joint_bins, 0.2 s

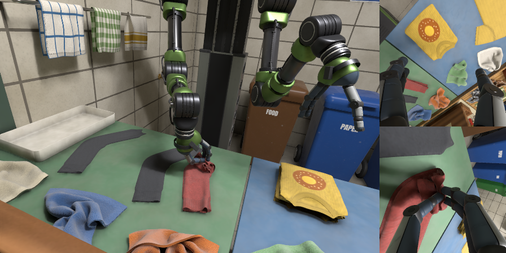R joints -30 26 68 1 -94 -114, 474 109 845, -53 39 -75, -61 44 66, 0, tips 0 -7 146, 12 6 147, -12 7 148. L joints 23 12 131 -16 -95 -168, 484 435 1082, 12 12 -99, 71 69 17, 126, tips 0 75 145, 12 -74 147, -12 -74 147. Torso joints 656. Base. Camera 1111 264 1273, -86 -29 -43, -36 93 8

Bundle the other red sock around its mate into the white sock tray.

128 128 127 128 128 128 0 128 128 128 128 128 128 128 128 128 128 128 128 128 128 128 255 128 128 128 128 128 128 128 128 128 128 128 128 128
